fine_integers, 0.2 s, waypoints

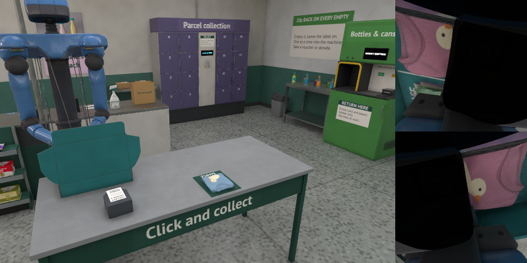R 357 -54 28, 7 2 -100, 100 -1 7, 19. L 357 56 27, 7 -2 -100, -100 1 -7, 22. Base. Camera 1968 9 830, -84 43 -34, 46 89 -1
35694,-5357,2766,22036,21916,988,1913,35696,5586,2744,-21877,22007,-934,2193,0,0,0

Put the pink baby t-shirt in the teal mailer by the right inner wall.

35694,-5357,2966,21964,21856,1067,2192,35696,5586,2944,-21851,21984,-971,2194,18,-34,-1
